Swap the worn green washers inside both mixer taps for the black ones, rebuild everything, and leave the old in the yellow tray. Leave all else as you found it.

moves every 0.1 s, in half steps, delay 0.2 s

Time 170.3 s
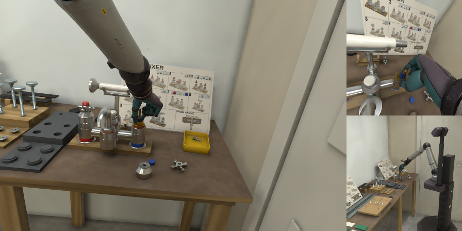C522 R481575416476596517548497588009t516529623i515563624m507543571r490540563l479539557e464477313

R504496506503404503500i500501500r500501498
R503496503503430503500t499501500r500501500l500501500
R504498499501458503500t499497501i500506501m499501504r500500504l500500503
Rt498497501r500500504
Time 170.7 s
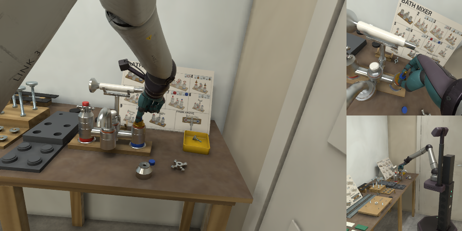C522 R481574417470595503499497600010t517528624i516563624m507543568r490541560l479540555e483487312

Rt498497501r500501503l500500503
Rt499499500i499501500m500500502r500500502
Rm500500502l500500501
Rt500507500i500496500m500499502r500499501l501499501
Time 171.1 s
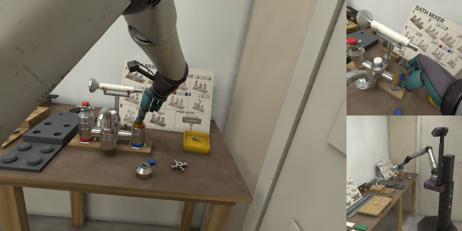C522 R481574417469595499487496599017t515525625i516568625m506544572r490541564l478540558e486489312

Rt500506500i500495500
Rt500506500i500495500
Rt500500499i500495500
Ri500495500
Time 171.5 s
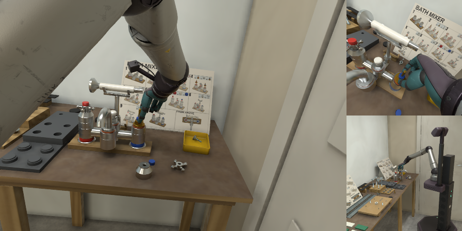C522 R481574417469595499487497599010t515528625i515564625m506543574r490540566l479539559e486489312

Ri500495500
Ri501494500
Rt501505499i501495498
Rt501510498i502491496m500500497r500500498l500500498
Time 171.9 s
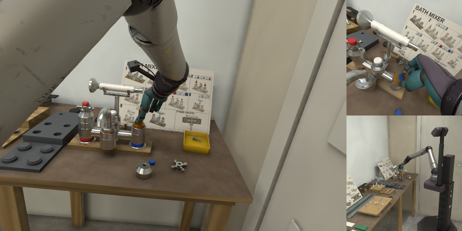C522 R481574417469595499487496599009t515527624i515561626m506543574r490540566l479539559e486489312

R499500497t501511498i502490496r500500497
R499500497500502500500t501511498i502489497m500500497r500500497l500500497
R499498497500520500500t501509498i501490497m500500497r500500497
R499500496500542500500t500505499i500493498m500500497r500500497l501501498
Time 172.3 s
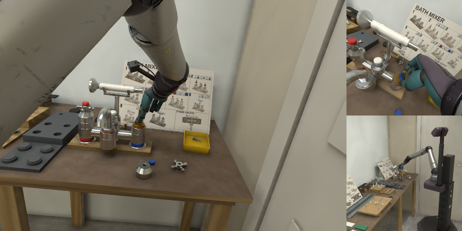C522 R481574417469595499487497599007t515530624i516560625m506543571r490540563l479539557e486489312

R498500493500572500500m500500497r500500497l501501498
R497502490500594500500t502507499m500500497l500501498
R497502490501596498500t502509498i501492498m500500497r500501498l500500498
R497502490501588498500t503510497i502490497m500500497r500501498l500500498
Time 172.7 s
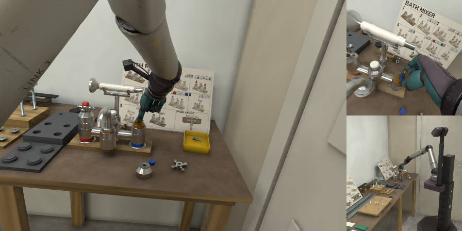C522 R481574417470595508517497598007t514529624i516559625m506544568r490540560l479540554e477482311

R496502492501576498500t503511497i502489496m500500497r500501498l500501498
R496502492500570500500t503513496i502487495m500501498r499501498e359476537
R494502494500566500500t504514496i502487495m500501498l500501499
R494502494500562500500r499501499l500501499
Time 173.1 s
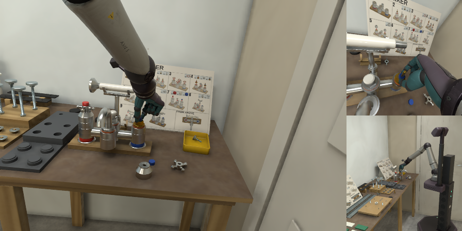C522 R482574416477595520558497581007t514530624i516560625m506544564r490541557l479541552e455475315

R493502495501562498500r500501499e352512545
R493502495501564498500
R493502495500574500500e340544549
R492502497500584500500e336562554
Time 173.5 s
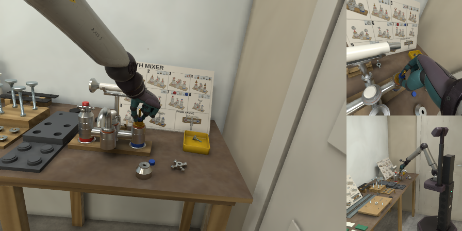C522 R481574416484595527582497558007t514531624i517560625m506545563r490542556l478542551e434475321

R491500497499598497500e336584561
R488500498499610497500
R487500500499618497500
R487500502499620497500
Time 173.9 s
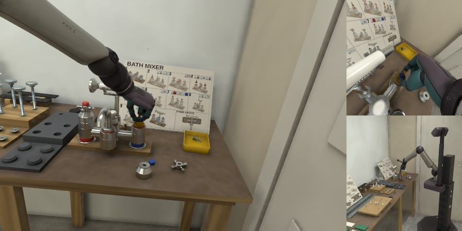C522 R481574415498595531599497513007t514530624i517560625m506545563r490542556l478542551e410485329

R489500502499612497500
R489500502499596497500
R491500501501570498500
hold
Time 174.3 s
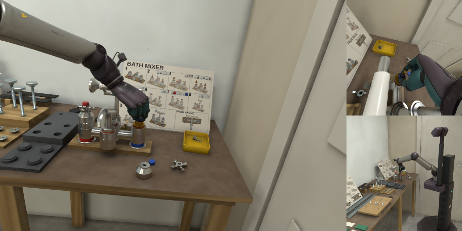C522 R480574415517595526589496454007t514531624i516561625m506545563r490542556l478542551e399502341

R496500501500518500500t505512497r500501499
hold
hold
hold
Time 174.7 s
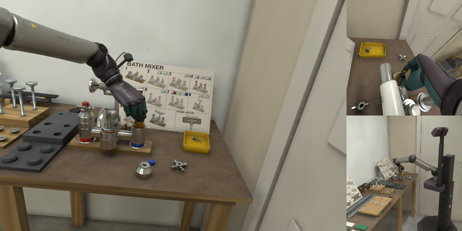C522 R480574415522595523579496439006t515532624i516561626m506545563r490543556l478542551e400507345

R498500499499496502500t503510497i501487496
R500500500499492502500t501505499i500494499
R500500500499490502500t500499500i500501500
R500500500500490500500t500497500i500503500
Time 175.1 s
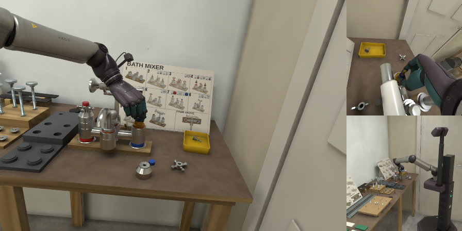C522 R480574416522595523580496440006t515532624i516561626m506545563r490543556l478542551e400507345

R501500498500486500500t500495500i500504500
R501500496500478500500i500503500
R504498495500460500500t500498500
R506498496500440500500
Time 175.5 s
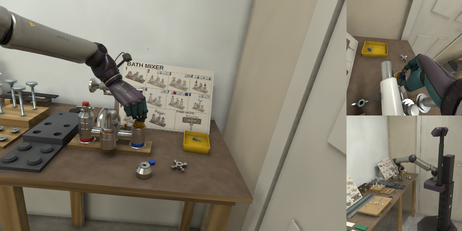C522 R480574416520595524584496446013t515527624i516566626m506545563r490543556l478542551e400505343

R508498494502414501500i500502500m500500501r500500501
R510498495502394501500t500499500m500499505r500499502l500500503
R510500495502382501500m500500506r500498506l501498505
R510500497500380500500m500500506r500499504l501497504
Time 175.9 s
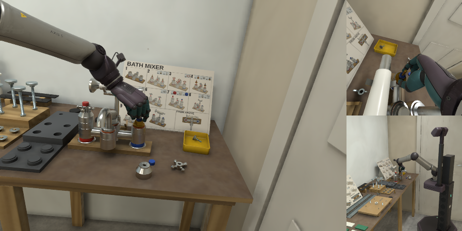C522 R481574416509595529598497482014t515527624i516568626m506544564r490543557l478542552e401495335

R507498498503394499500t500499501m500500502r500499506l500498504
R506494500503410499500m500500502r500499505l500499504e647428444
R504492499503426499500i499500499m500500502r500499503l500500502
R504492501503432499500t500501500r500500501l501500501
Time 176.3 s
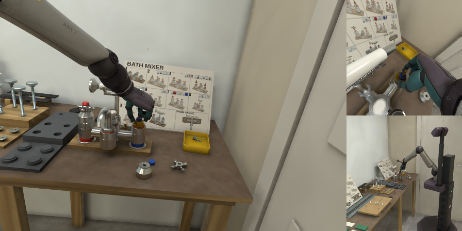C522 R481575416490595529591497540017t515525625i516569626m506544570r490541564l478539558e422479325

R506494500503436499500m500500502r500500501e648476453
R508492503502438501500m500500502l500500501
R508492503502438501500m500500502l500500501e643500455
R506492502502438501500m500500502e637510460
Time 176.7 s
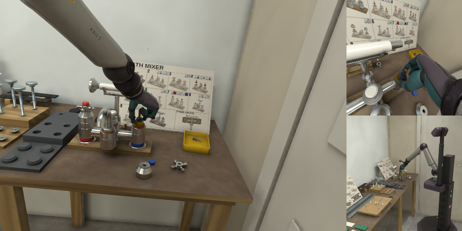C522 R481575416481595523572497570016t515525625i515569625m506544572r490540565l479539559e443474318

R506494502502434501500e634522465
R504494506501420503500e642538470
R504492506503406503500
R506492508503400503500
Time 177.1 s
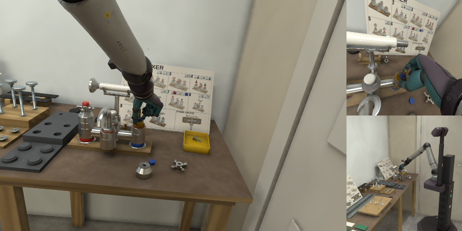C522 R481575416475596515543497590016t515525625i515569625m506544574r490540566l479539559e464477313

R507492505505404504500
R508492503503430503500
hold
R503496499501482503500t499501499
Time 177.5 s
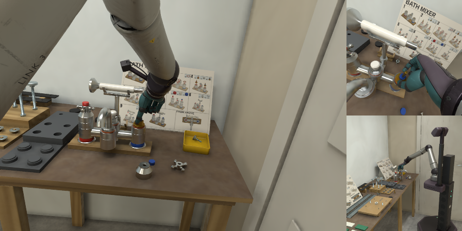C522 R481574417470595502495497600017t515524625i515569625m506544574r490540566l479539559e483487313

hold
hold
hold
Rt500503500i500496500
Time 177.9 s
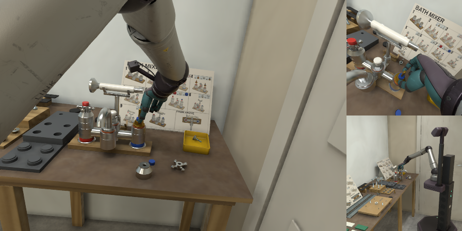C522 R482574417469595499487496599016t515526624i515569625m506544574r490540566l479539559e485489313

hold
Ri500496500
Rt500503500i500496500
Rt500498500i500496500
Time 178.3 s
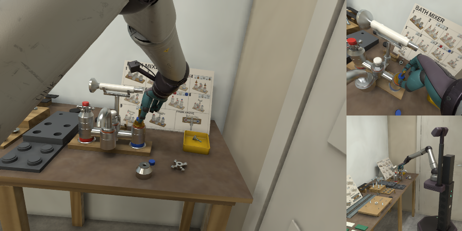C522 R482574417469595500487496599012t515528624i515565625m506544574r490540566l479539559e485489313

Ri500496500
Ri500496500
Ri500496500
Ri501495500
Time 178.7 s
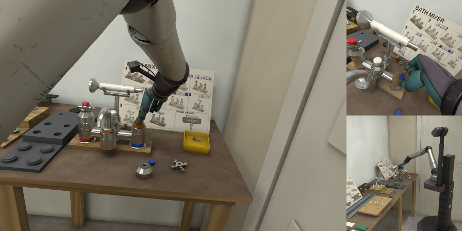C522 R482574417469595500487496599011t515526624i515561625m506544574r490540566l479539559e485489313

Rt501503500i501497499
Rt501507499i501493498m500500498r500500499l500500499
Rt501512497i501489495m500500497r500500497l501500497
R499500497500502500500t501513497i502487495m500500497
R499500496500520500500t501513497i502486495m500500497r500500497l501501497
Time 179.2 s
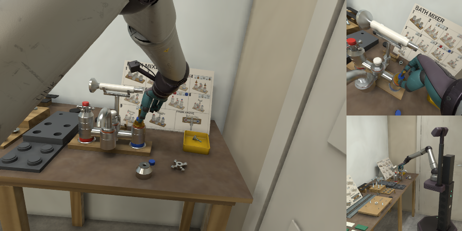C522 R482574417469595500487496599008t515528624i516559625m507544573r490540565l479539559e485489313

R498500493500542500500m500500497r500500497l501500498
R497500490500572500500m500500497l500500498
R497502490498594499500m500500497r500500497l500500498
R497502490500596500500
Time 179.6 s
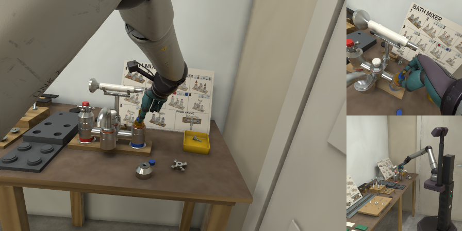C522 R482574417469595503499496600007t514529624i516558625m507544569r490540561l479539555e481485311

R495502490501588498500t503512497m500500497r500501497l500501498
R495502490501576498500e363462528
R494502492500570500500t504512497m500500497l500501498e360476535
R494502492500566500500m500500497r499501499e356488540
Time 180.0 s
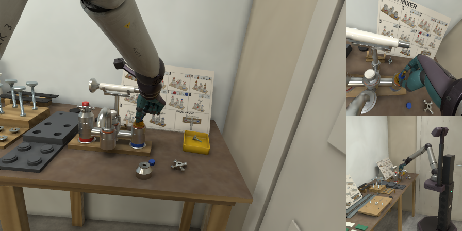C522 R482574417474595517546497589007t513530624i516559625m507544566r491541558l479540553e460476313

R494502494500562500500e350502545
R494502494500562500500e347514548
R491502495500564500500m500501500r500501499l500501499e343528548
R491502495498574499500e333546553
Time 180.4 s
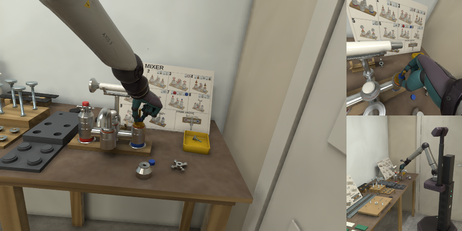C522 R482574416481595525574497567007t514530624i516559625m507544563r490542557l478541551e439474319

R491502497498584499500e329566556
R489502496499598497500e332588561
R488500498499610497500
R485500499499618496500
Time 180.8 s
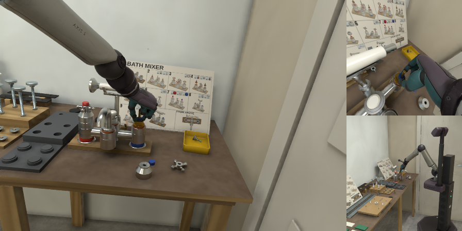C522 R482574416492595530594498534007t514530624i516559625m507545563r490542556l478542551e415482327

R485500501499620497500
R487500502501612498500
R489500502501596498500
R490500503500568500500
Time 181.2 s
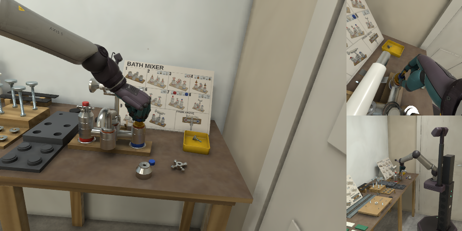C522 R481574415511595529596497473007t514530624i516559625m507545563r490542556l478542551e399500338

R493500502498540499500
hold
hold
hold
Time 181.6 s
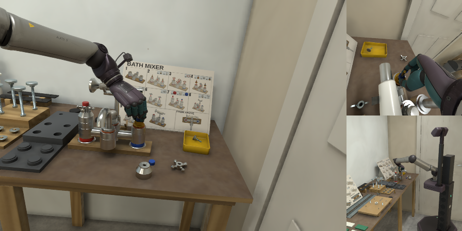C522 R480574415522595523580496440007t514530624i516559626m507545563r490542556l478542551e399508345

hold
R497500501502496501500t503510498i502487496r500501500
R497500501502492501500t502504499i501494498
R497500501500490500500t500499500i500501500r500499500
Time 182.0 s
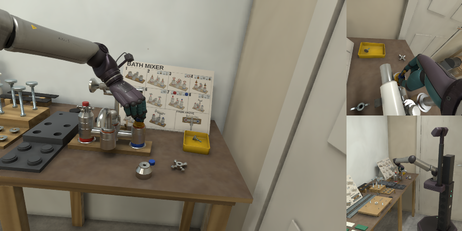C522 R480574415522595522579496439007t514530624i516559626m507545563r490543556l478542551e399508345

R498500499499488502500t500497500i500502500r500499500
R500500500499484502500t500495500i500503500
R501500498500478500500t500495500i499507499m500500502r500499502l500500502
R503500497500460500500t501498500i500507499m500498507r500499506l500499503
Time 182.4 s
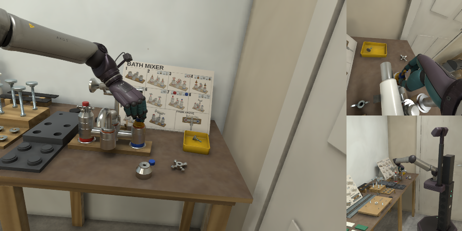C522 R480574416520595523583496444012t514528624i515563626m507545563r490542556l478542550e399507344

R506500496500442500500i500505499m500499504r500499506l501498506
R508498494500416500500t501500501i500501500m499499506r500499503l500499503
R510498495500394500500i500499501m499500506r500500502l501498503
R510500495500382500500r500500502l501499503
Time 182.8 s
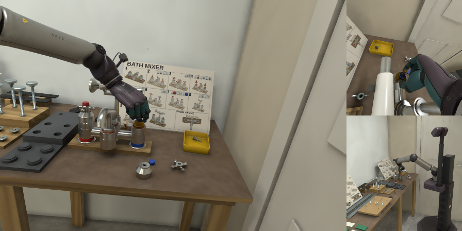C522 R480575416513595528595496468016t515525624i515570625m507544569r490541562l478540556e398500338

R510500497502380501500i500498500m500500502l501499503
R507498498503392499500m500500501r500500502
R504494499503410499500r500500502l500500501e652422442
R504492501503424499500l500500501e643446449
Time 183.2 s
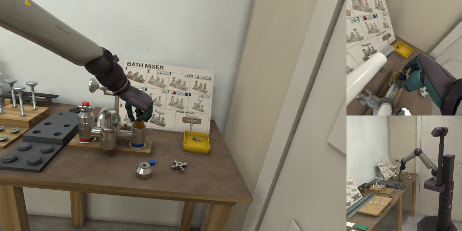C522 R481576416494595529596498529016t515525625i515568626m506543573r490540564l479539559e415482328

R504492501503432499500e644462453
R506494500502436501500e648474453
R506492500502438501500
R506492502502438501500e648498455
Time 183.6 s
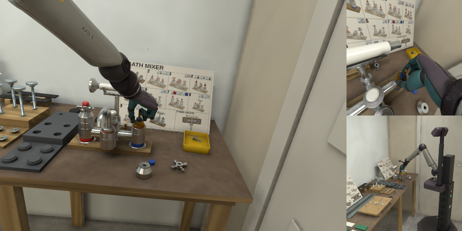C522 R481576416483595525577497564016t515525625i515568626m506543574r490540566l479539559e437475320

R506490502504438501500e638508458
R505492504504434501500
R504494506503422503500
R504494508501410503500
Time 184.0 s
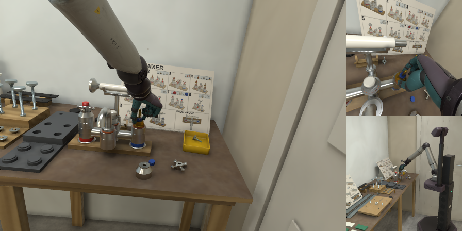C522 R481575416476595518552497585016t515525625i515568626m506543574r490540566l479539559e458475314

R506492506503404503500
R507492505503404503500t499501499
R508494503503426503500
hold
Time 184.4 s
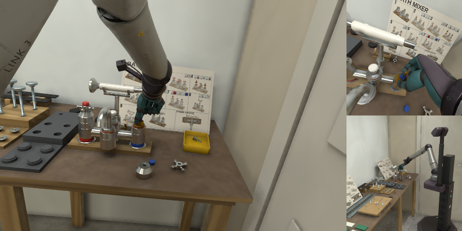C522 R481575417470595505506497600016t515525625i515568626m506543574r490540566l479539559e479484312

hold
hold
hold
hold
